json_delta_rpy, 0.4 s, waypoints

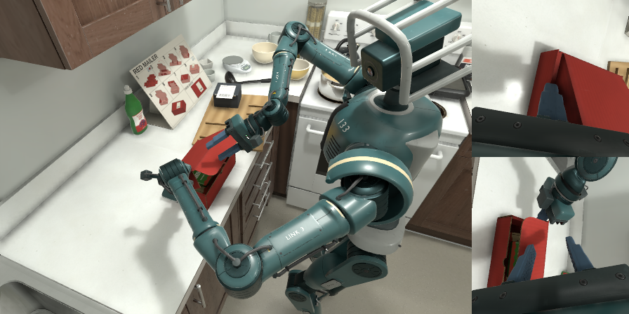R 452 127 216, 72 46 -53, 45 28 85, 52. L 559 204 88, 32 -42 -85, -1 -90 44, 0. Base. Camera 148 690 788, 29 -67 -69, -93 -37 -3

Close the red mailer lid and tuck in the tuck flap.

{"right": {"position": {"x": 3.3, "y": 1.5, "z": -15.7}, "rotation": {"roll": 0.0, "pitch": 0.2, "yaw": 0.0}}, "left": {"position": {"x": -0.5, "y": 0.8, "z": -19.6}, "rotation": {"roll": 1.3, "pitch": 1.1, "yaw": 0.1}}, "base": {"forward": 0.2, "left": 0.4, "turn_left": 0.0}}
